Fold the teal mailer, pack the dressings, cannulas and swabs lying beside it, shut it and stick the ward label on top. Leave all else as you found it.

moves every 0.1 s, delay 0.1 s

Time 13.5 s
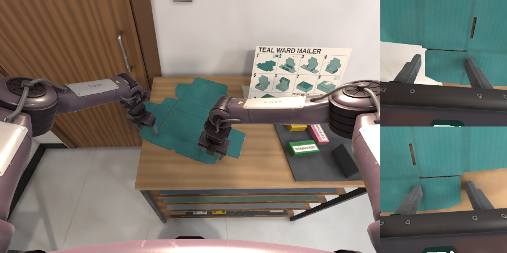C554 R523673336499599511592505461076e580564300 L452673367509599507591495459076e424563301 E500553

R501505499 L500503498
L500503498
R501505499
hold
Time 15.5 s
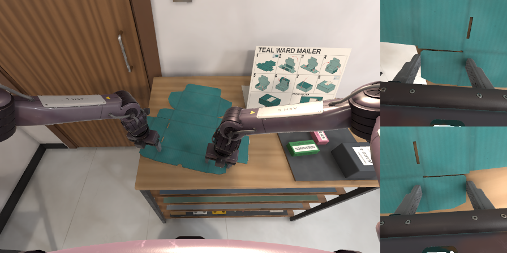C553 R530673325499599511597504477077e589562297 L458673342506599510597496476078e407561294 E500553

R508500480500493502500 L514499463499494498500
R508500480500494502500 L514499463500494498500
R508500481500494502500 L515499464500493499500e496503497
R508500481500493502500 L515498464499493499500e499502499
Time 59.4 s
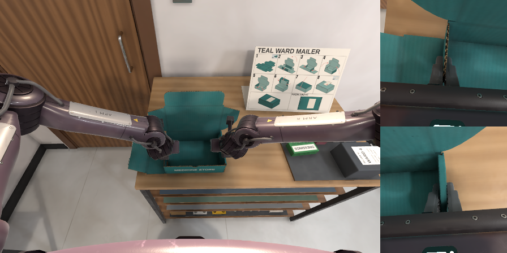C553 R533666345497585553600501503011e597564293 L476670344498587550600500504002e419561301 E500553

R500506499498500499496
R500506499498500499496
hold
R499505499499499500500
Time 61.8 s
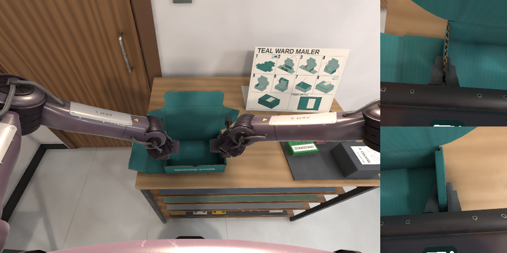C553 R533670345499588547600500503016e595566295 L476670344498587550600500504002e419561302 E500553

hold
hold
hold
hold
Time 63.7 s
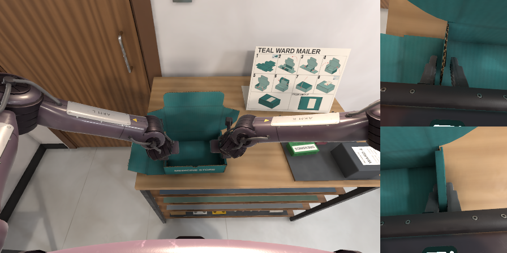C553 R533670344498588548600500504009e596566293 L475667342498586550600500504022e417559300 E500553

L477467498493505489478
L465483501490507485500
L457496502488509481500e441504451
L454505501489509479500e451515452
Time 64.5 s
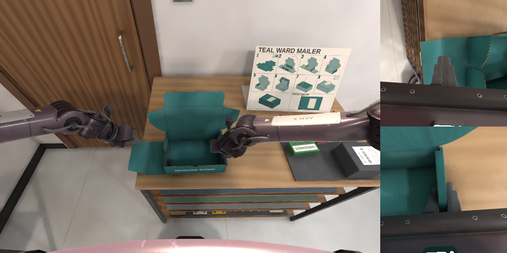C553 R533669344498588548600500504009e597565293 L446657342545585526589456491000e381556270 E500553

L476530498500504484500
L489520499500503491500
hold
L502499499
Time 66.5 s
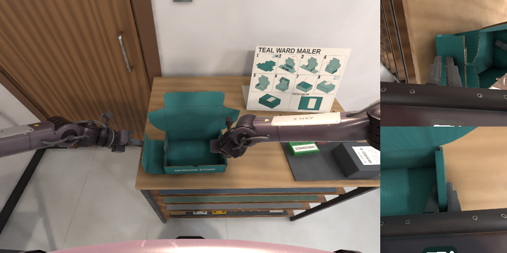C553 R533669344498588548600500504009e597565293 L454658341561574528579441483007e380561268 E500553

L516488502506496511535
L517491502506496511500
L518493501506495511517
L518495501506494512500
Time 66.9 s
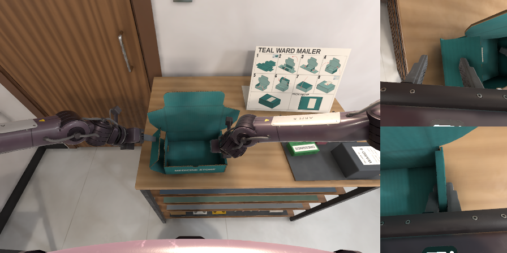C553 R533669344498588548600500504009e597565293 L460653342546580539589456484055e381558270 E500553

L519497500506493514504
L521499499504492516500
L522501498502492516500
L522502499500492515500
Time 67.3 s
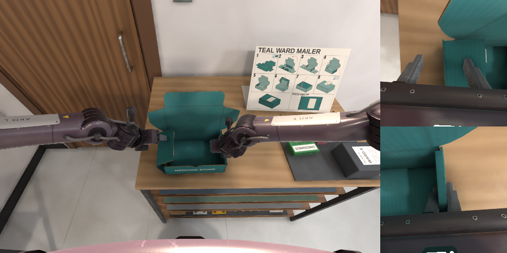C553 R533669344498588548600500504009e597566293 L468651342525583550597476491070e389557281 E500553

L521503499499492514496
L519505499500493511500
L517508498500496508493
L512511498499498505500
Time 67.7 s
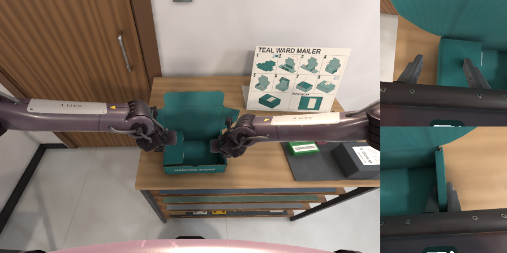C553 R533670344498588548600500503009e596566293 L477652342503585552600496502069e408559295 E500553

L506515499499499502494
L501515499
L498513499500500500491e503503501
L496512499
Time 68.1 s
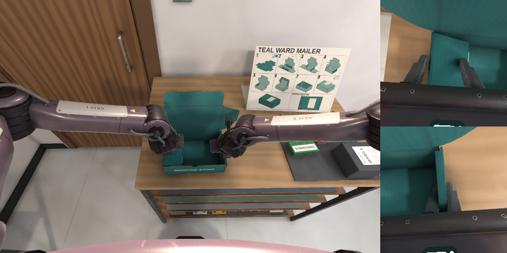C553 R533669344498588548600500504009e596566293 L480658342498586551600500504056e414563298 E500553

L495511499500500500488
L494511499
L496510499500500500490
L494509499500500500488
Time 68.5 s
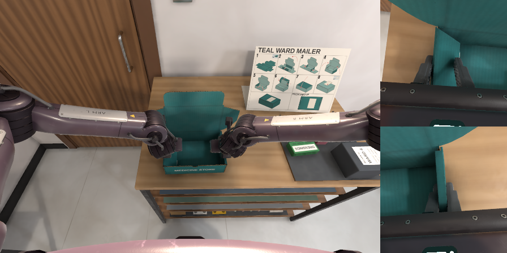C553 R533670344498588548600500504009e596566293 L479663341498586552600500504035e414564298 E500553

L495508499500500500487
L495509499
L496509499499500500490
L497509499499500500491
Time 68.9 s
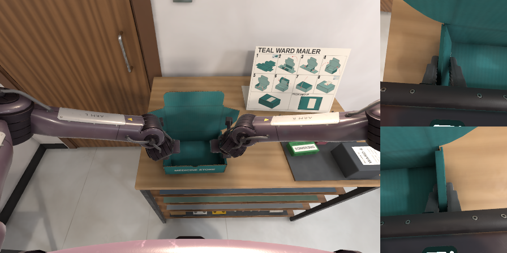C553 R533670344498588547600500503009e596566293 L477665342498585552600500504017e413565297 E500553

L498508499
hold
hold
hold
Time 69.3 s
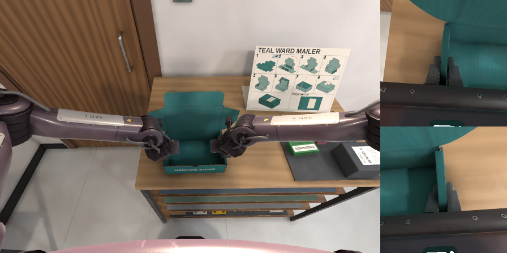C553 R533670344498588547600500503009e596566293 L476666342498585552600500504011e413565297 E500553

L500505498499500500496
hold
hold
hold
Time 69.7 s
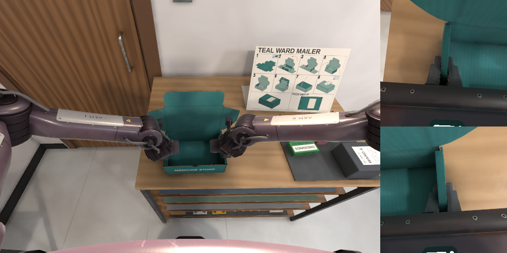C553 R533670344498588547600500503009e596566293 L476667342499585552600499504009e412565297 E500553

L500505498499499500497
hold
hold
hold
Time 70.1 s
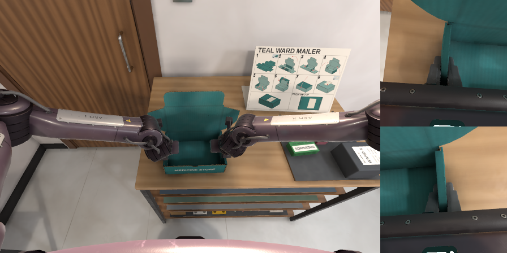C553 R533670344498588547600500503009e596566293 L476667342498585552600499504009e412566297 E500553

hold
L501507498
L501510498
L501512498499500500500
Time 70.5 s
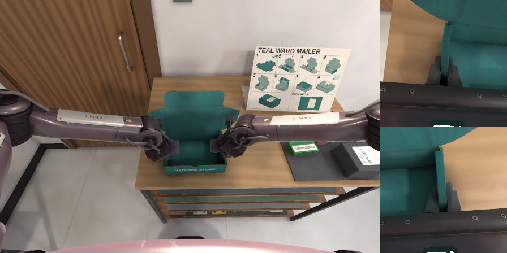C553 R533670344498588547600500503009e596566293 L476667342498585552600500504009e413566297 E500553

L501514498499500500507
L501515498
L500516498
L500517498
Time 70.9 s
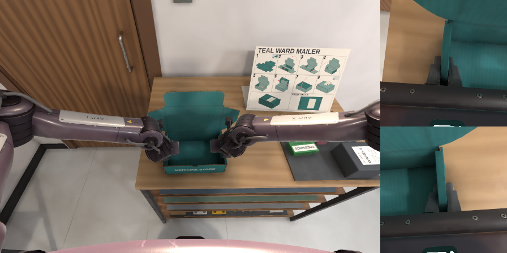C553 R533670345498588547600500503009e596566294 L476668342498586552600500504009e413566298 E500553

L500517499
L500515500
L500516500
L500516501
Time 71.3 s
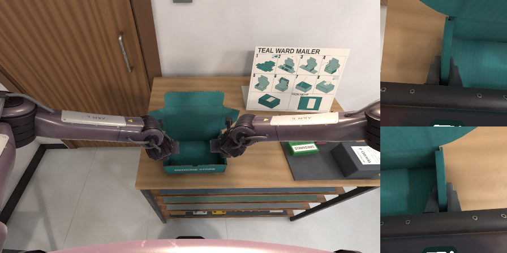C553 R533670345498588547600500503009e596566294 L476670342498588548600500504010e413567298 E500553

L500517501505500500510
L500516501506500500503
hold
hold
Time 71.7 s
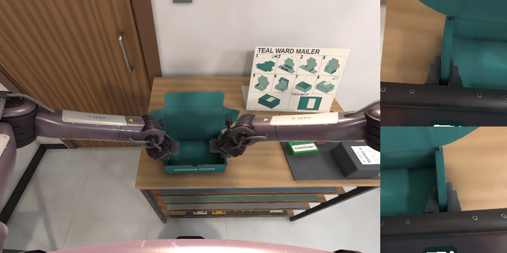C553 R533670345499588547600500503009e596566294 L476670342498588547600500504009e414567298 E500553

hold
hold
hold
hold
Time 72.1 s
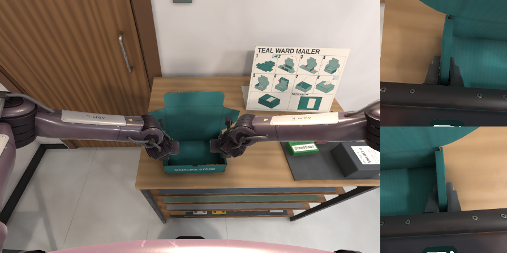C553 R533670345499588548600500503009e596566294 L476670342499589546600499504013e413567298 E500553

hold
L499512502507499501487
L499509502
L499506502
L499504502
L499502501
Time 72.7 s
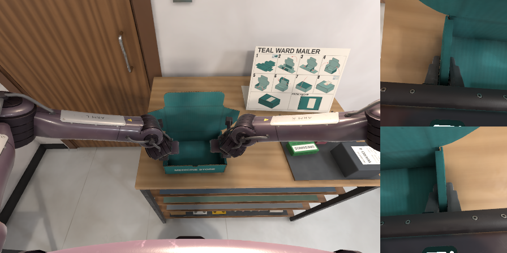C553 R533670344499588548600500503009e596566294 L476670342499588547600499504013e413567298 E500553

R499502502 L500499501
R499498500 L500497501
R499495496 L501495500505500500500
R499495483503503500500 L501495494504503500500
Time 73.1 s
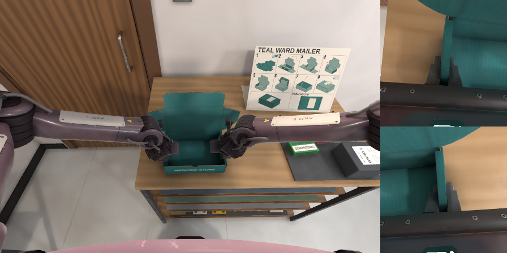C553 R533669344499587549600500503009e596566293 L476669341498587549600500504009e413567297 E500553

R500497472502505500500e503502498 L502497487502505500500
R499498479501503501500 L501498489501503500500
R498499490
hold
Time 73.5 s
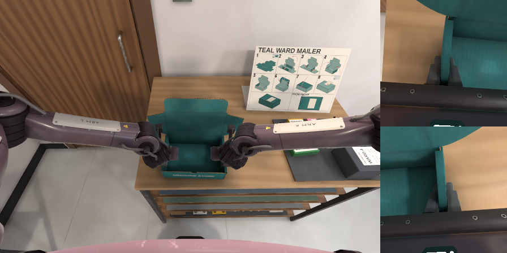C554 R534668336502586551600500497009e598566291 L476668337501586551600500498009e410566295 E500553

hold
hold
B501493500
B502481500
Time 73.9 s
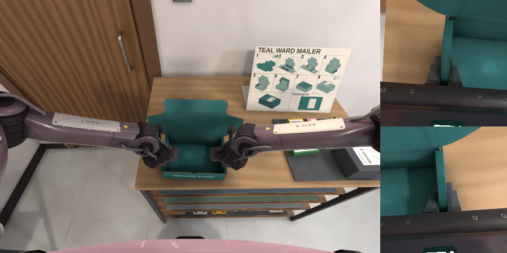C553 R533668335501586551600500497009e598566291 L476668336501586551600500497009e410566295 E500553

B504468500
L507499501500499500500 B506458500
B507450500
B507446500
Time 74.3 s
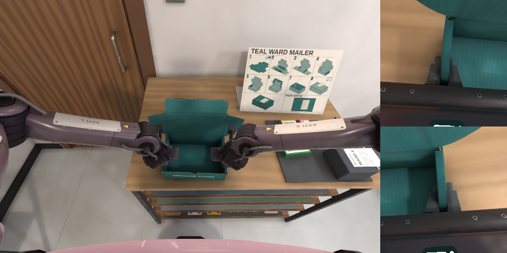C553 R535668336502586551600500497009e603566292 L477668337502586551600500497009e416566297 E500553

B507445500
B506448500
B505455500
B504464500
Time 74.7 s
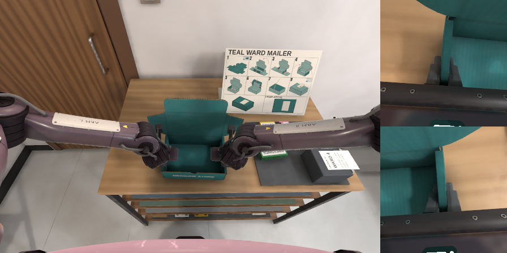C553 R533668335501586551600500497009e597566291 L476668336501586551600500497009e410566295 E500553

B503475500
B502488500
hold
hold
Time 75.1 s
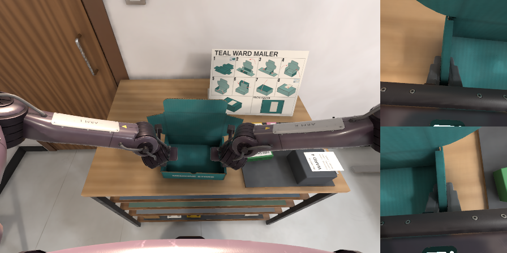C553 R532668335501586551600500497009e595566291 L475668336501586551600500497009e408566295 E500553

hold
hold
hold
hold
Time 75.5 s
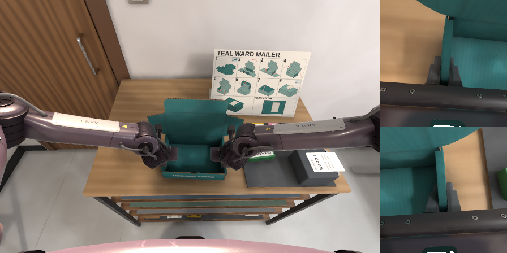C553 R534668335502586551600500497009e599566291 L476668336502586551600500497009e411566295 E500553

R499499499
hold
hold
R500502499500500500500 L500502499500500500500
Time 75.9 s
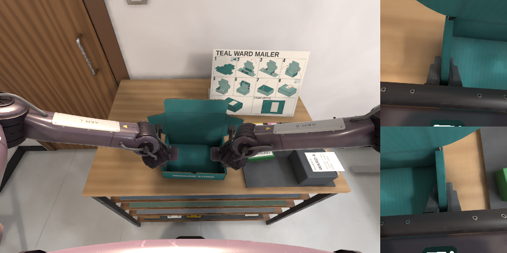C553 R533668335501586551600500497009e598566291 L476668336501586551600500497009e410566295 E500553

R500504499501500500521 L500504499501500500521
L500504499
hold
hold
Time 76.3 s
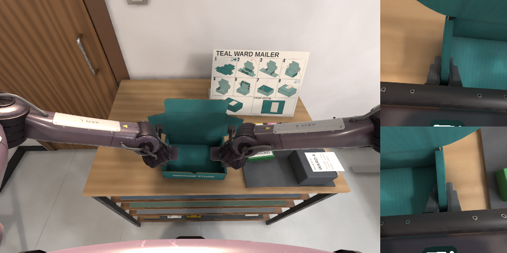C553 R534669336501586550600500497014e598567292 L476669337502586550600500497009e410566296 E500553

hold
hold
L499502498
R500501497 L499501498
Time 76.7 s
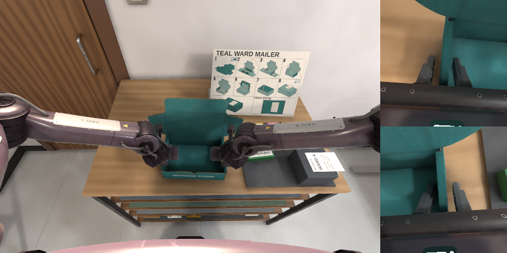C553 R533669336501587550600500497030e598567291 L476669337502587550600500497030e410566295 E500553

R500499498 L499499498
R500496499 L499496499
R501493499 L500494499
L500494500
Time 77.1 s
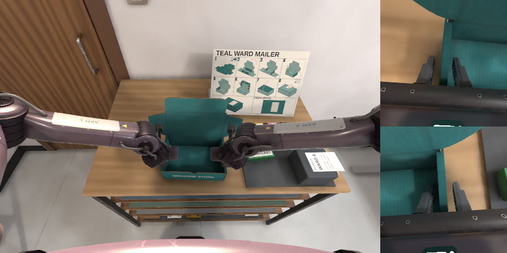C553 R533668335501586550600500497030e598566291 L476668336501586550600500497030e410566295 E500553

R500497500 L500497499
hold
hold
hold
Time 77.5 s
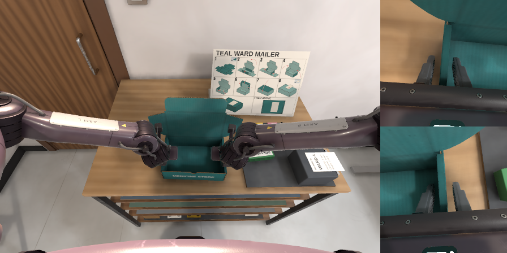C553 R533667335501586552600500497030e598566291 L476667336501586552600500497030e410565295 E500553

hold
hold
R501500498 L501499498
hold
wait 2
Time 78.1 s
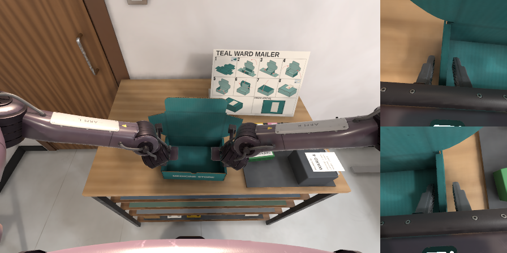C553 R534667335501586552600500497030e598566291 L476667336501586552600500497030e410565295 E500553

R499483493 L499484493
R500466487500500500540 L498467488500501500514
R504458484498500500540 L490459488501503500500
R512460484496500500540 L481460491501507499500
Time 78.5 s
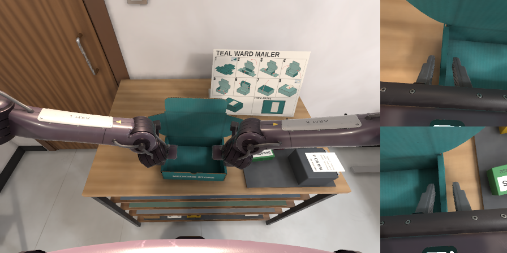C554 R534658331501586551600500497030e601563289 L475658333502586552600500496030e407562294 E500553

R526471486492500499540 L479468498503516497500
R540484488488500499533e529482474 L481478503505525496500
R545492491487497500500 L484484506507530495500
R544496493488493500500 L486485508508532494500e463500448
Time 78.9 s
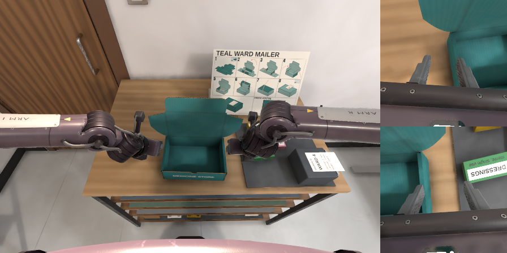C553 R548647327501592539600500498071e612555281 L467645333521582553595496468044e389553280 E500553

R533499498492484500500 L485485507508533493500
R521499503496476500500 L483486506508533493500
R513500505498471499500 L482486506509533494500
R509500507499468499500 L483487507508534494500
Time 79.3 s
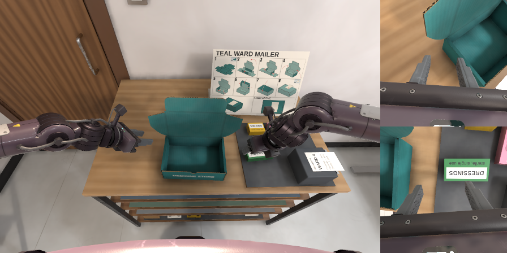C553 R560646327492596528597500526073e622553268 L460639337553573543567495426044e375553260 E500553

R508500507500467500500 L487488510506534495500
R509500507500467500500e501496498 L492488516504533496500
R510500507500467500500e500495502 L498488524502533497500
R510500506500467500500e497496506 L503489528501532498500
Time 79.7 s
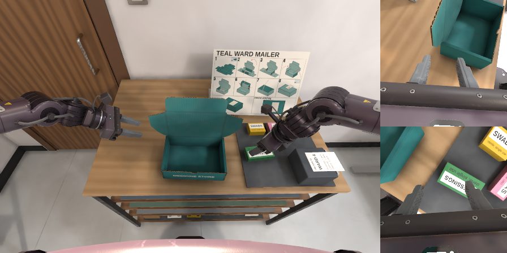C553 R564646330480596520572500570073e624552264 L455634343574565516521500402044e377551264 E500553

R509500505500467501500e495496509 L504492519500520499500
R509500505500467501500
R509499503501468500500
R508499502501468499500
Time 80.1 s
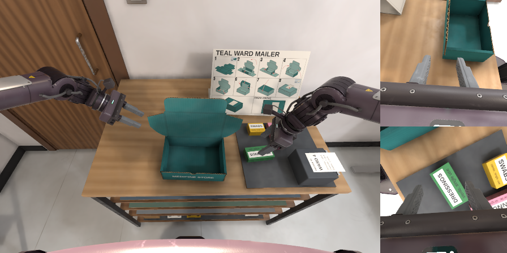C554 R568647332472596508528501596073e622550265 L455631349577564497497499400044e387548278 E500553

R508504504500472500500
R507511505500478500500
R505522502500486500500
R502526500500494500500
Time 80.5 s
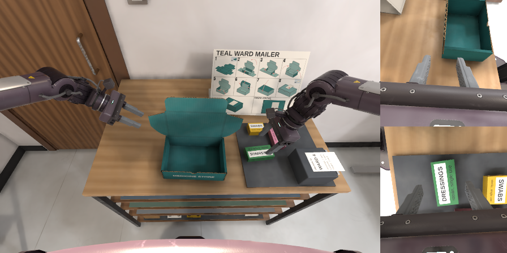C553 R572650335471596497490500600073e618549273 L456631349577564498497500400044e388548279 E500553

R501517498
hold
R500499498
hold
